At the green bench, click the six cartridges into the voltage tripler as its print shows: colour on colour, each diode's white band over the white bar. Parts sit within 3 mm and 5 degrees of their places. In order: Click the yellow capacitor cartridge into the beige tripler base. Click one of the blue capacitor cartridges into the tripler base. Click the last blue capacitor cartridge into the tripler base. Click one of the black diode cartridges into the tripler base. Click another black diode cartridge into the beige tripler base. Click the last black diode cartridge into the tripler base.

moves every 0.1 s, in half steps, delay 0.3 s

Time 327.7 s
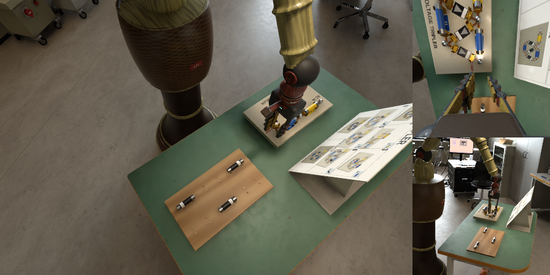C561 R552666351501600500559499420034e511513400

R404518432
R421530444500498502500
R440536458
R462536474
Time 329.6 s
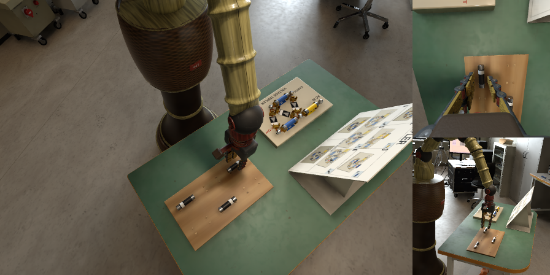C561 R520677327500600500560500420034e493522382

hold
R500506502
R500514500
R500524502500502500500
R500524500500502500466
R500520502
R500512502
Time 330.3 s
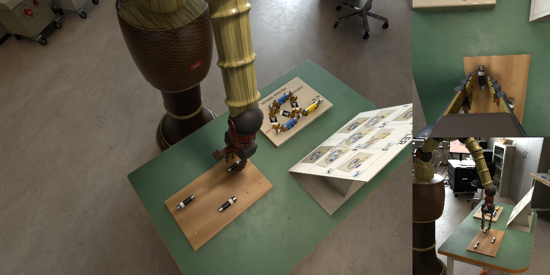C561 R520680327500600500560500420034e494524381

hold
R498500504
hold
hold
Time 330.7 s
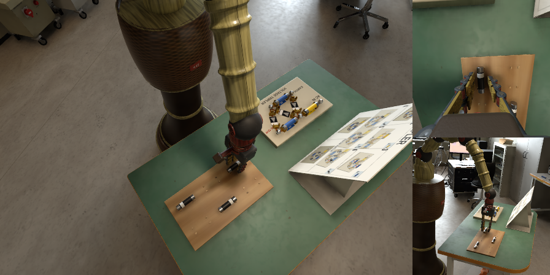C561 R520684327499600501559501420033e495527380

hold
hold
hold
R500482502
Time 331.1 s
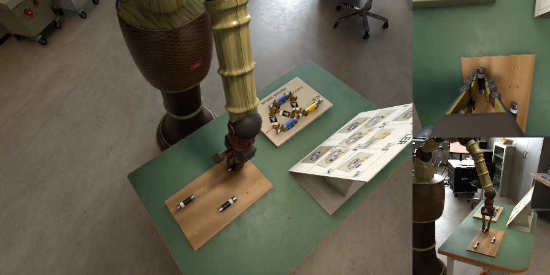C561 R520684327500600500559501420017e495528380

R502462504500502500500
R511434511498520500500
R525420527500542500500
R549422551500560500500
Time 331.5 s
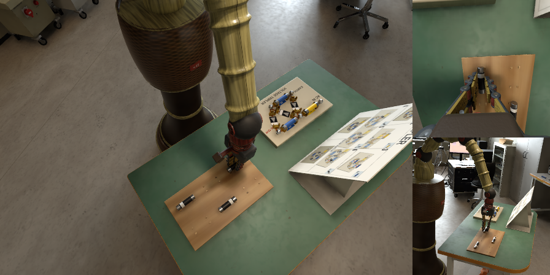C561 R520682327500600500559501420017e494527380

R569438571502568500500
R584460585500572500500
R588476587502574500500
R589490592502574500500
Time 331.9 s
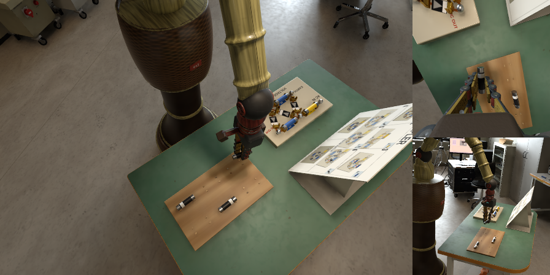C561 R527668334500600499531499405016e495516387

R589494590502574498500
R587496591500574498500
R587496589500574498500
R587498589500574498500
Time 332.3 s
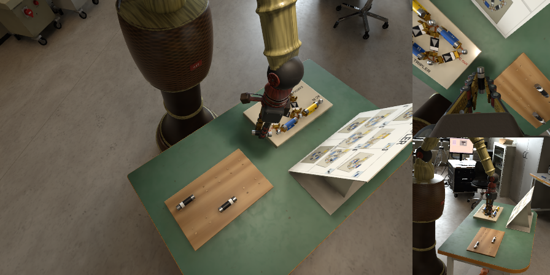C561 R545664352499600499480499402016e505510399

R587500589500574498500
R586502585500572498500
R582504581502568498500
R573510574502562498500
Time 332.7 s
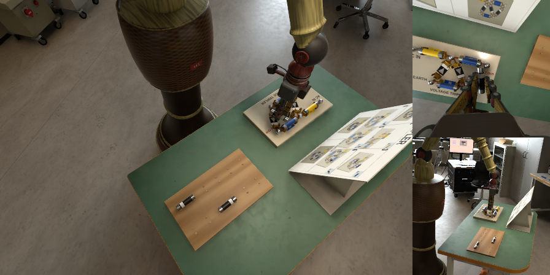C561 R563664370499600499433499426016e516509409

R562514565500556498500
R545522547500544498500
R529528531500536498500
R512528515500526498500
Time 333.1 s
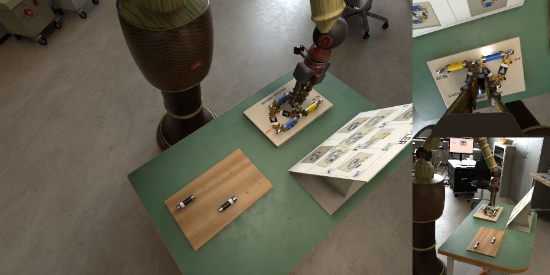C561 R579666387499600499407499464016e526512419

R501522506500516498500
R498512500500508498500
R496504500500504498500
hold
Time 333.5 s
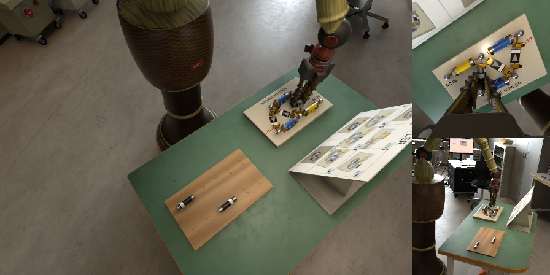C561 R585672392499600499401499486016e532517422

hold
hold
hold
hold
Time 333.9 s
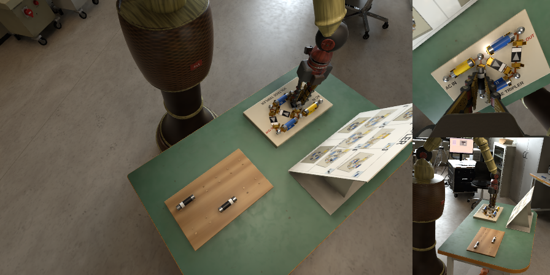C561 R585673392500600500401500489016e532518422

R496496498
hold
hold
hold
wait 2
